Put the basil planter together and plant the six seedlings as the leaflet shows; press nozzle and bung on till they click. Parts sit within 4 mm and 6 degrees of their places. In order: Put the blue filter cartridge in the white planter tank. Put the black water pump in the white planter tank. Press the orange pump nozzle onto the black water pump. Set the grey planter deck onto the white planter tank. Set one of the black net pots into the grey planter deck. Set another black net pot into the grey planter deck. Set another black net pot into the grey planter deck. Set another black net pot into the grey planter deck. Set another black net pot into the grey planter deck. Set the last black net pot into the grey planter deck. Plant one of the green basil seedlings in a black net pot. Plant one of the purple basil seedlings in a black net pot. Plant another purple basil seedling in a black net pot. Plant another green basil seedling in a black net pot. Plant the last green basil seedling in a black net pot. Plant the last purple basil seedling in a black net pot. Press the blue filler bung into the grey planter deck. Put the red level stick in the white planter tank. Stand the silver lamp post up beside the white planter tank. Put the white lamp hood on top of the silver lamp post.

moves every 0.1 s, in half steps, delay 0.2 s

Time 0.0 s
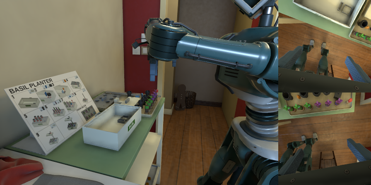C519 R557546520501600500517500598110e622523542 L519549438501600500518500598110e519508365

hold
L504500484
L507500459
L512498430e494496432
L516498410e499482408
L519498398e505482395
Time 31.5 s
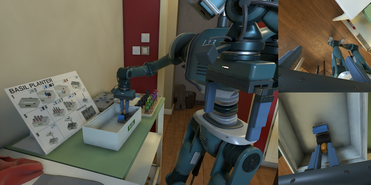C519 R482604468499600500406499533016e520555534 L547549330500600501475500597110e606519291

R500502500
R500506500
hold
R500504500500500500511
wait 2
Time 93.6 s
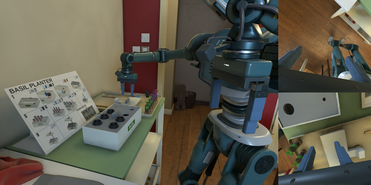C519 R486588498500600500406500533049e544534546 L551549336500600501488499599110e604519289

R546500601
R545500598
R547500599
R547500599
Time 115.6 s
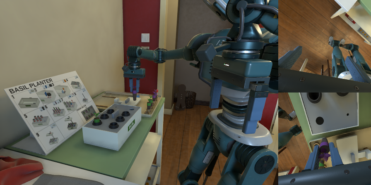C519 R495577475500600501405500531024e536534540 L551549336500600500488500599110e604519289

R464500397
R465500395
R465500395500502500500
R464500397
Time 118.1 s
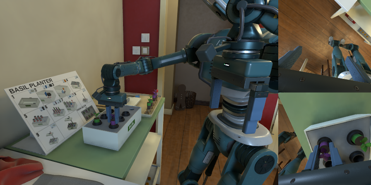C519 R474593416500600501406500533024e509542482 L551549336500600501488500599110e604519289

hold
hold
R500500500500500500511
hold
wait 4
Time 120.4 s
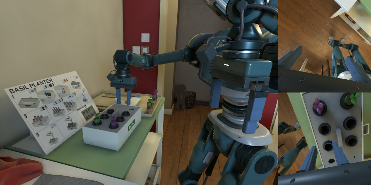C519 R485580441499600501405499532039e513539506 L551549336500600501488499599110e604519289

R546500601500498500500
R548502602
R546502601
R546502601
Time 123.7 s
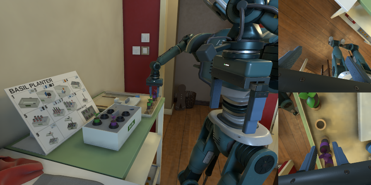C519 R529605537501600499404501528039e590510557 L551549336500600501488500599110e604519289

hold
hold
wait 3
R500484500
R500468500
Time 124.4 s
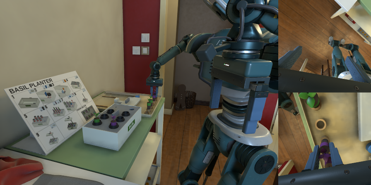C519 R529605537501600499404501529024e590510557 L551549336500600501488500599110e604519289

R498452499
R496442496e524496496
R488426483500502500500
R478416467
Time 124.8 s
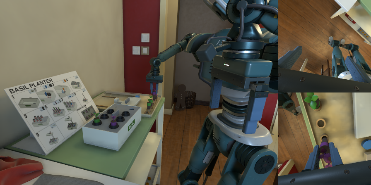C519 R529597537501600499404501528024e592508557 L551549336500600500488500599110e604519289

R463422448
R452438431
R443456421500502500500
R440470414
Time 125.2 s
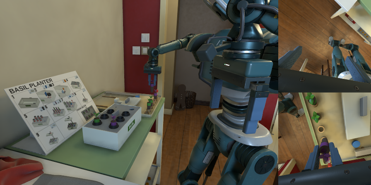C519 R523581529500600500404500529024e593510557 L552549336500600501488500599110e604520289

R439480412500502500500
R437488411
R436494413
R436498413e391544464
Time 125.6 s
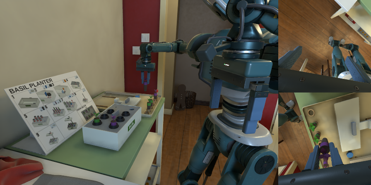C519 R511574511500600500405500530024e573520557 L551549336500600500488500599110e604520289

R439500412499502502500
R439500412
R439502412500502500500
R439500412
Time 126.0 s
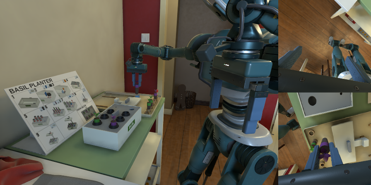C519 R498574492500600501405500531024e549530549 L551549336500600500488500599110e604520289

R437500411
R439500412
R439502412499502502500
R438502413
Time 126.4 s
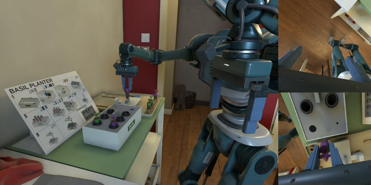C519 R484574473500600501405500532024e529535534 L551549336500600500488500599110e604520289

R438504413
R438506413
R438512413
R442518420499502502500
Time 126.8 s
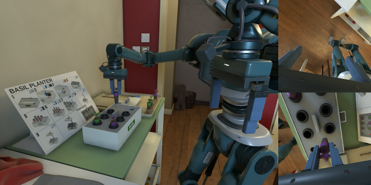C519 R471574454500600501405500533024e516536515 L551549336500600500488500599110e604520289

R456526440
R473532464
R488522488
R496508498500500500500
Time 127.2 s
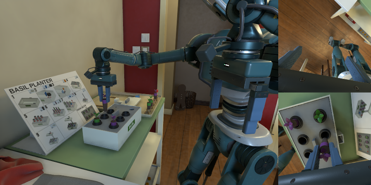C519 R461578439500600501406499534024e509536496 L551549336500600500488500599110e604520289

hold
hold
R500512500498498499500
R502524501
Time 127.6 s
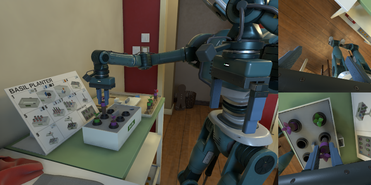C519 R460580438500600501406499534024e509537493 L551549336500600500488500599110e604520289

R502534501
R500538500
R500540500
R500538500
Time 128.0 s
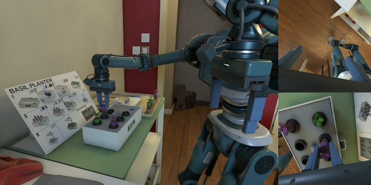C519 R460585438500600501405500533024e510539494 L551549336500600501488500599110e604520289

R500532500e504508502
R500524500
R500512500
hold
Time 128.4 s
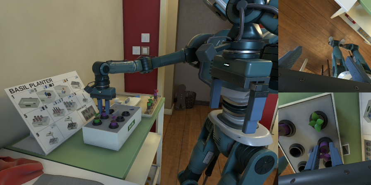C519 R460593438500600500405500533024e510542493 L551549336500600500488500599110e604520289

hold
R500500500500500500511
hold
hold
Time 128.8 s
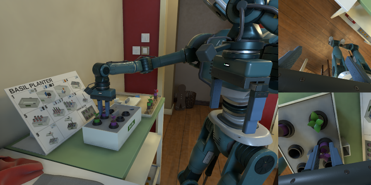C519 R460594438500600500405500533025e510543494 L551549336500600501488500599110e604520289

hold
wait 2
R500476500
R502450501
R505438507
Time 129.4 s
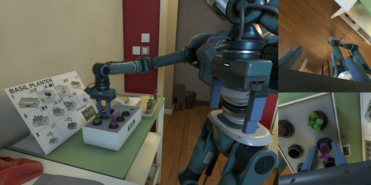C519 R460594438500600501406500533035e510543494 L551549336500600501488500599110e604520289

R517444520
R540460545
R563482567500498500504
R574494579
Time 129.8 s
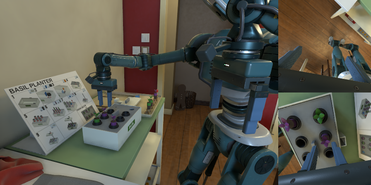C519 R464581442500600501405500533035e511538500 L551549336500600501488499599110e604520289

R574498579e549502600
R574500579
R574502579499498497500
R576502580
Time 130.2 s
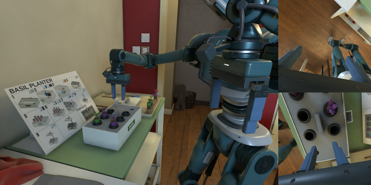C519 R480580459499600500405499532039e521539521 L551549336500600501488499599110e604519289

R576502580501498498500
R576504580501498498500
R574506579500498500500
R574512581500498500500
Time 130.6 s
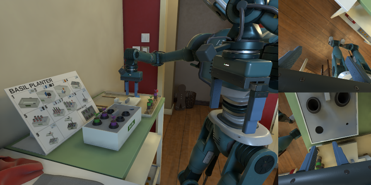C519 R496581477500600500405500531039e536537539 L551549336500600501488499599110e604519289

R574518581501498498500
R570528575501498498500
R565540568
R545546549
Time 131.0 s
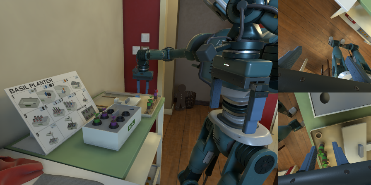C519 R511585493500600500404500529039e558530553 L551549336500600501488499599110e604519289

R524544528500498500500
R511528510
hold
R500500500
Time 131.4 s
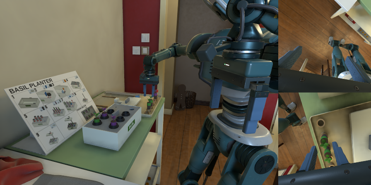C519 R518593500500600499404500528039e567525556 L551549336500600501488500599110e604519289

hold
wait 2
R500514500501500498500
R499528497
R499540497
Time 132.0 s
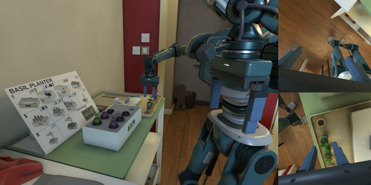C519 R518593500500600500404500528039e567525556 L551549336500600500488500599110e604519289

R500544500
R501540503
R502530501
R500516500
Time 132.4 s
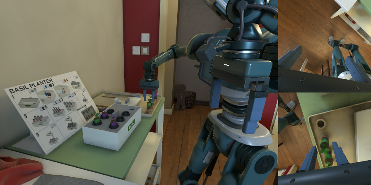C519 R518601500501600500404501528039e565528556 L551549336500600501488500599110e604519289

hold
hold
R500500500500500500482
hold
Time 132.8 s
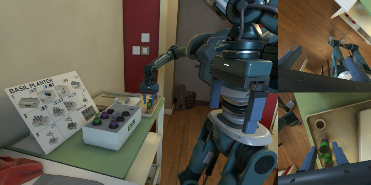C519 R518605500501600500404501528039e565529555 L551549336500600501488500599110e604519289

hold
hold
hold
hold
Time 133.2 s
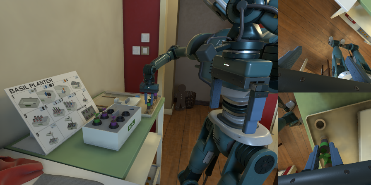C519 R518605500501600500404501528024e565529555 L551549336500600501488500599110e604519289

R500484500
R500466500
R499452497
R496442494500502500500
R487428478
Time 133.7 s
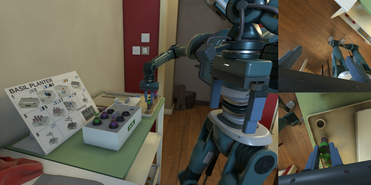C519 R518600500501600500404501528024e565528556 L551549336500600501488500599110e604519289

R475420456500502500500
R463432435e424528473
R455450420
R451466411501502498500
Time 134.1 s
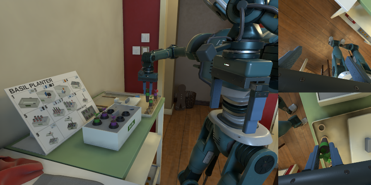C519 R514585494500600500404500530024e562528554 L552549336500600500488500599110e604519289

R450478408
R449488405500502500500
R448494407
R449498405500502500500e421510416
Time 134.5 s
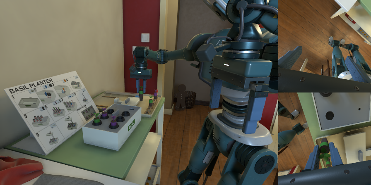C519 R504578475501600501405501530024e540536542 L551549336500600500488500599110e604519289

R449500405e429492418
R446502406499502502500e438486418
R446502406
R448504407
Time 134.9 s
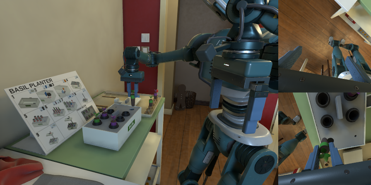C519 R493577455501600502405501532024e522538524 L551549336500600500488500599110e604519289

R452506412
R462512432499502502500
R475516456
R486512479
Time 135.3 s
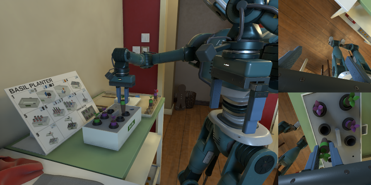C519 R482578435501600501405500532024e512537505 L551549336500600500488500599110e604519289

hold
hold
hold
hold
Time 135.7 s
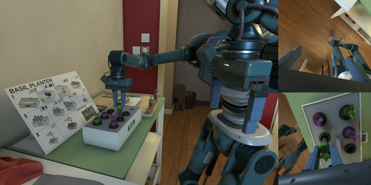C519 R480580431500600501406500533024e510538498 L551549336500600500488500599110e604519289

R500512500
R500524500
R499534502
R500538500499498502500
R502540501
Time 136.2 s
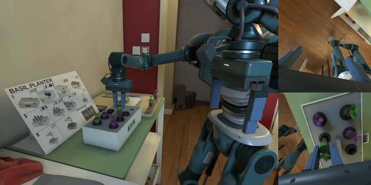C519 R480583431500600501406500533024e511539498 L551549336500600501488500599110e604519289

R502538501500500500500
R500532500
R500524500
R500514500
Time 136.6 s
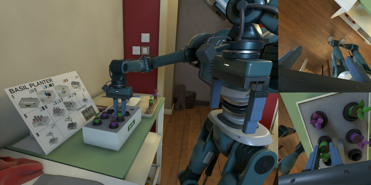C519 R480591431499600501405499532024e512543499 L551549336500600501488500599110e604519289

hold
hold
hold
R500500500500500500511
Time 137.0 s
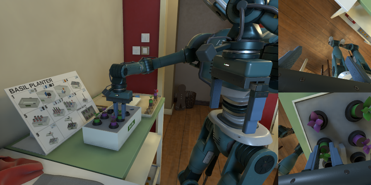C519 R480594431499600501405499532024e512544499 L551549336500600501488500599110e604519289

hold
hold
hold
hold
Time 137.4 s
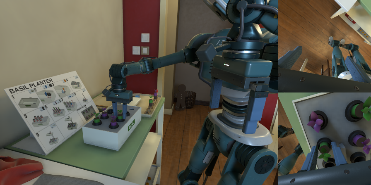C519 R480594431499600501405499532035e512544499 L551549336500600501488500599110e604519289

hold
R500474500
R501448503
R505436512
R516444530e502470532
R531462563
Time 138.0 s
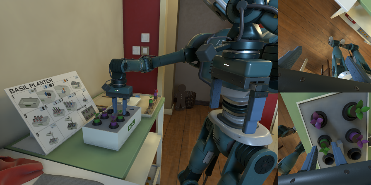C519 R480586432499600501405499532035e512541500 L551549336500600501488500599110e604519289

R546484588500498500504
R552496602
R552498602
R554498603
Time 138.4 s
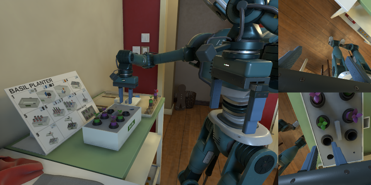C519 R487581446499600500405499532039e515538512 L551549336500600501488499599110e604519289

R554500603499498497500
R553502604
R553502604501498498500
R554502603
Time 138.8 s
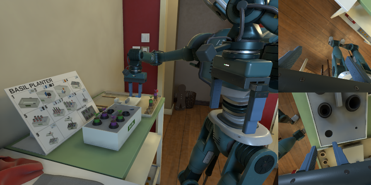C519 R499580468500600500405500531039e529537533 L551549336500600501488499599110e604519289

R553504600
R553510600501498498500
R552516602
R549528598500498500500
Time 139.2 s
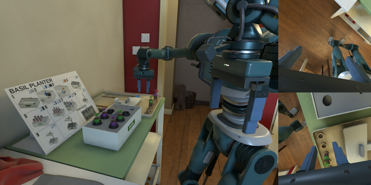C519 R510581490500600500405500530039e551531550 L551549336500600501488499599110e604519289

R545538589502498501500
R534546566
R520546537
R506530514
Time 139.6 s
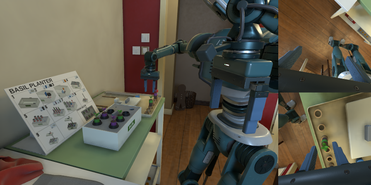C519 R520588510500600500404500529039e574519557 L552549336500600501488499599110e604519289

hold
R500502500
R500500500
R500502500
R498512499
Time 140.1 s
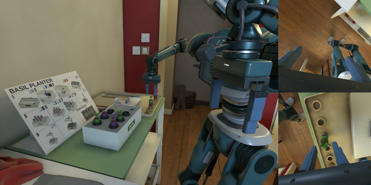C519 R522593513500600500404500529039e578517558 L551549336500600501488500599110e604519289

R499524497498498499500
R501538498
R502546501500500500500
R502542501
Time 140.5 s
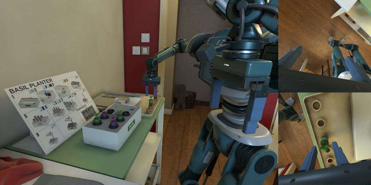C519 R522597512501600499404501528039e577518558 L551549336500600501488500599110e604519289

R500530500
R500516500
R500504500
hold
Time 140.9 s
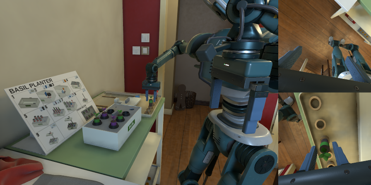C519 R522605512500600499404501529039e574520557 L551549336500600501488500599110e604519289

R500500500500500500482
R500500500
hold
hold
hold
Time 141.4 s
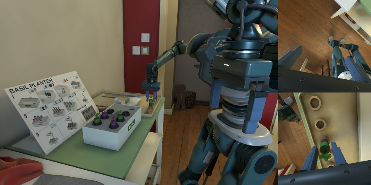C519 R522605512500600499404501529030e574520557 L551549336500600501488500599110e604519289

hold
R500484500
R498466499
R498448499
R494438495
